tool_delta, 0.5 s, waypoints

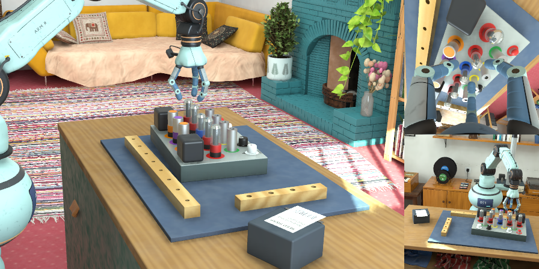R -26 460 1812, 1 100 0, 95 -1 30, 55, tips 0 -35 146, 31 18 147, -30 17 146. Base. Camera 646, 0 31 95, 100 -1 0

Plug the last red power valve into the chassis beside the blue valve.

R465408471500500500500i500500500m499501500
